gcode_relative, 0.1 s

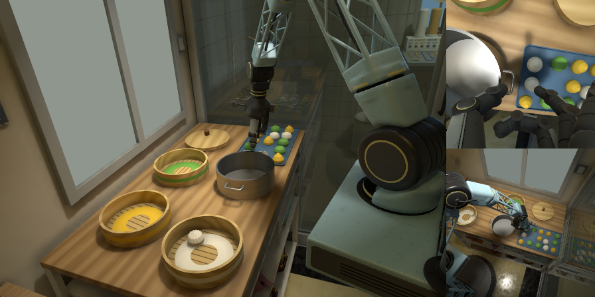R 601 -297 123, 11 0 -99, 34 -94 3, 53, tips 0 -38 176, 30 129 153, 0 38 178, -30 -25 119. Camera 11 672 654, 55 -70 -45, -81 -58 -8

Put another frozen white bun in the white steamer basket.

G91 G1 X3.9 Y-24.1 Z0.3 A0.0 B-0.2 C2.3 S53.4
